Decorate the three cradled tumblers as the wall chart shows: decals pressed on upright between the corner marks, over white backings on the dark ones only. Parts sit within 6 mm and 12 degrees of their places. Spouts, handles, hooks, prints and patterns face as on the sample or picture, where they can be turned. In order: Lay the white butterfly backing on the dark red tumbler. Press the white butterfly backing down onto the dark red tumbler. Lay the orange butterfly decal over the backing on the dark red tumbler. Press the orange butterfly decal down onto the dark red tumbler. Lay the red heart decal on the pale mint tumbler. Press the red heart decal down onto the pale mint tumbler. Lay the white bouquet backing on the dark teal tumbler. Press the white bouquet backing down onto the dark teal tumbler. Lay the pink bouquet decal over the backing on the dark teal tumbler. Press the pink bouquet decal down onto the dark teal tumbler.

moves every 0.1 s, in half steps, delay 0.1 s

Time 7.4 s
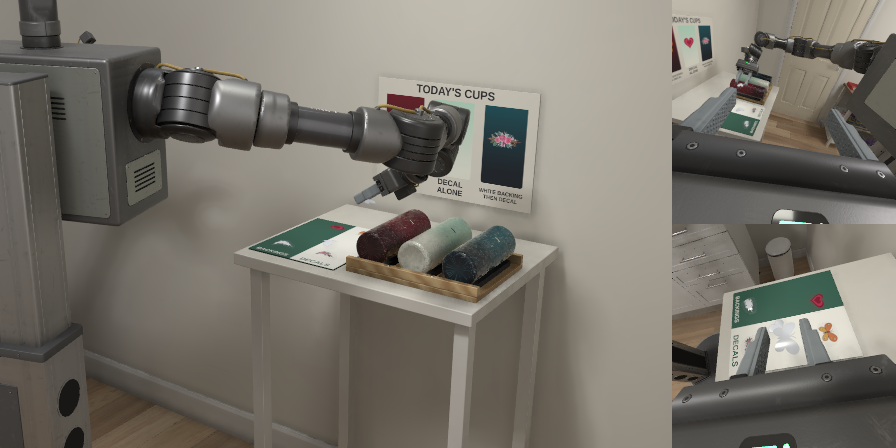C518 R518634698431556546556500583038e534583612 L389577717588507453453498412110e282600712

R579510448e504458510
R559518460e500472516
R539522475e496482514
R518518487e498494508
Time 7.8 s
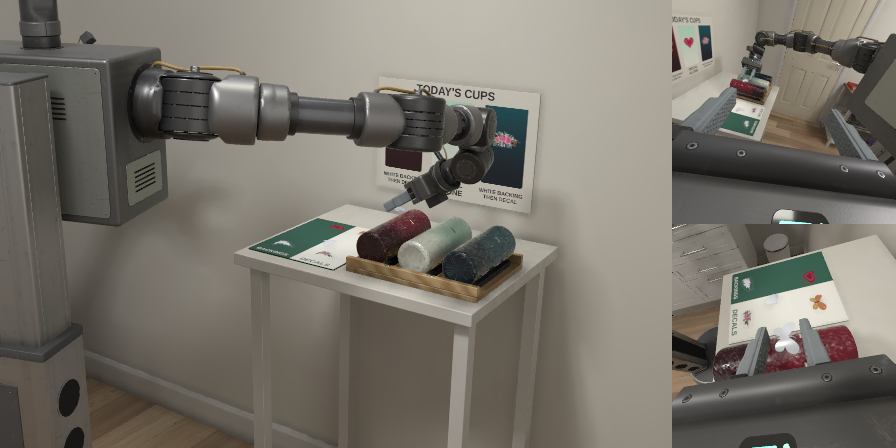C518 R532636689431556546556500583038e535575612 L389577717588507453453498412110e282600712

R506508496e500498504
R500502498e500500498
Re500500500
hold
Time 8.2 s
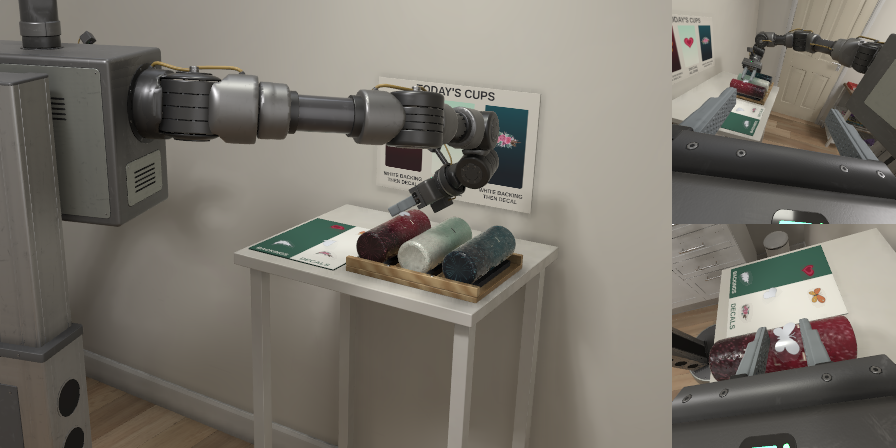C518 R534638688431556546556500583038e535574614 L389577717588507453453498412110e282600712

hold
hold
R500506500
R500512498
R500514498
